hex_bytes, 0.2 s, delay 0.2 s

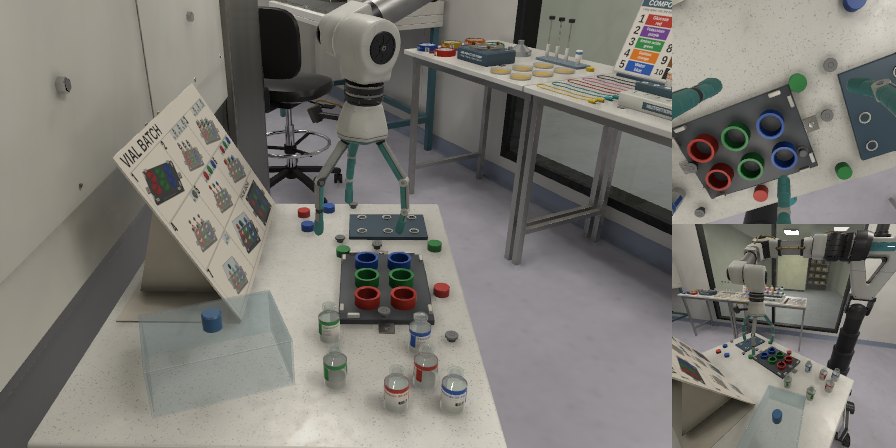R 28 446 920, -6 100 2, 79 4 61, 141, tips 0 -76 199, 67 39 200, -67 38 200. Base. Camera 536, -1 45 90, 100 1 0

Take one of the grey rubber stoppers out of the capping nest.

79B8A68397EA7EC8C967A8008747FF7AD7CF7FF8547D27FD800800800
